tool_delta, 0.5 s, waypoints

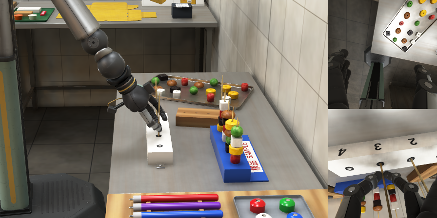R -16 643 1481, 55 83 11, -5 -9 99, 0, tips 0 -9 145, 23 107 125, 0 9 147, -23 33 146. L -41 313 2143, 0 100 0, 19 0 -98, 126, tips 0 76 145, 23 -74 147, 0 -74 147, -23 -74 147. Base. Camera 717, 0 37 93, 100 0 0

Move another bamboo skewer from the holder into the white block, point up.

R503500502500500500504t500497499i500499501m500502500r500501501 L500500500 B500500500
